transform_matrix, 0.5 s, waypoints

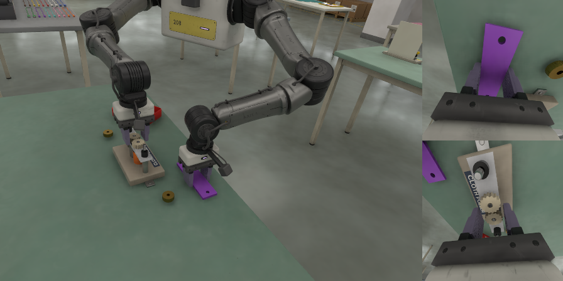R 565 127 95, 0 0 -100, 86 -50 0, 41. L 530 312 12, 0 -1 -100, 86 -50 0, 43. Base. Camera 1062 594 539, -75 -36 -55, -48 87 9
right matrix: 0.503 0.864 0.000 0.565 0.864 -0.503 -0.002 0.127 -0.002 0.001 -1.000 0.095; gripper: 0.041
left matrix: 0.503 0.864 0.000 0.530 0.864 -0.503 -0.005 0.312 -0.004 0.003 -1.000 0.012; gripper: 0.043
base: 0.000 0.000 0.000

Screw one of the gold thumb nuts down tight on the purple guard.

right matrix: 0.338 0.941 0.002 0.556 0.941 -0.338 -0.001 0.098 0.000 0.002 -1.000 0.134; gripper: 0.044
left matrix: 0.503 0.864 0.002 0.532 0.864 -0.503 -0.006 0.305 -0.004 0.005 -1.000 0.061; gripper: 0.033
